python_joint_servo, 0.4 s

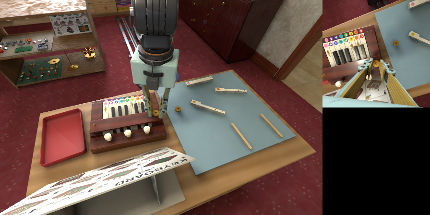R joints 19 56 78 0 46 9, 912 -306 871, 0 -1 -100, 47 88 -1, 26. Torso joints 146. Camera 1247 -414 1332, -58 23 -78, 33 94 2
arm.servo_j([0.331, 0.974, 1.361, -0.008, 0.807, 0.163])
arm.gripper.move(0.026)
torso.move(0.146)

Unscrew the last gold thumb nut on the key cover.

arm.servo_j([0.332, 0.972, 1.365, -0.006, 0.801, -0.513])
arm.gripper.move(0.017)
